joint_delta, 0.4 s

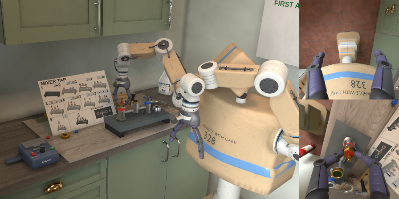R joints 27 134 -56 85 -72 40 130, 72 -696 178, 0 0 -100, 37 -93 0, 24, tips 0 -21 145, 0 20 146. L joints 155 -15 -112 83 -49 65 -69, 283 -32 273, 0 0 -100, 0 -100 0, 126, tips 0 75 146, 0 -74 147. Torso joints 518. Base. Camera 1129 688 864, -63 -69 -35, -75 66 6

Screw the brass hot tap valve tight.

R496499500497502503490508t500497500i500505500 L500499500499500501500500 B500500500
